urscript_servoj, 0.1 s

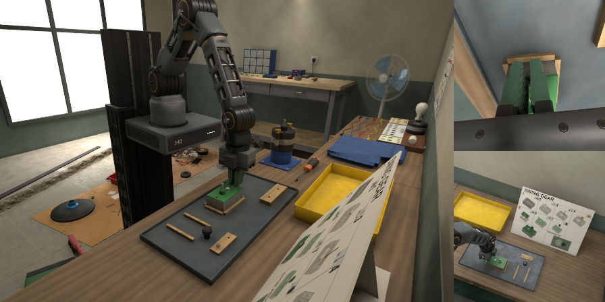R joints 10 40 109 -1 31 -110, 488 -75 60, 0 -1 -100, 98 19 0, 7. Torso joints 535. Base. Camera 932 -618 432, -62 69 -37, 74 67 2
servoj([0.1705, 0.6957, 1.8977, -0.0116, 0.5464, -1.9204])
rq_move(236)
set_torso([0.535])
set_base([0.000, 0.000, 0.0000])

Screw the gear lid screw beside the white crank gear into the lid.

servoj([0.1713, 0.7102, 1.8682, 0.0052, 0.5563, -1.4295])
rq_move(255)
set_base([0.000, 0.000, 0.0002])
